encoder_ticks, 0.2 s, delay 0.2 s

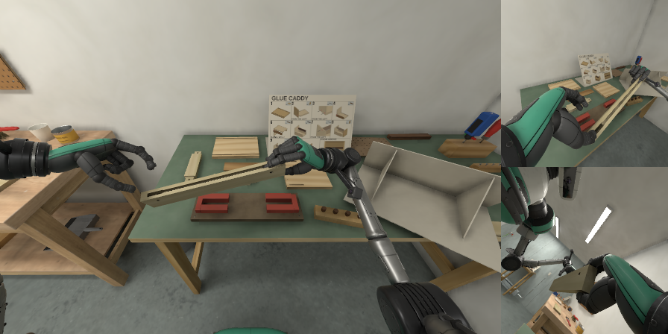R joints 26 14 -7 88 124 -91 -81, 416 -46 276, -11 93 -35, -25 32 91, 20, tips 13 28 123, 24 73 124, 6 54 119, -10 43 56, -22 42 51. L joints 9 27 29 125 85 -98 16, 376 244 293, -9 -69 -72, -95 28 -14, 50, tips 15 -17 124, 23 -81 125, 6 -82 125, -10 -41 64, -21 -40 58. Torso joints 343. Base. Head 0 39. Camera 103 0 559, 75 0 -66, 0 -100 0
2339,2209,1964,3054,3459,1011,1126,20,13,28,123,24,73,124,6,54,119,-10,43,56,-22,42,51,2156,2357,2382,3470,3010,933,2235,50,15,-17,124,23,-81,125,6,-82,125,-10,-41,64,-21,-40,58,343,0,0,2048,2049,2491

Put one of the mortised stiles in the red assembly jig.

2375,2203,1963,2982,3444,1019,1120,5,21,64,107,20,48,118,6,52,118,-10,43,55,-22,42,51,2207,2381,2310,3477,2936,970,2305,56,15,-11,124,24,-83,125,6,-82,125,-10,-40,66,-21,-39,60,343,0,0,2048,2050,2491
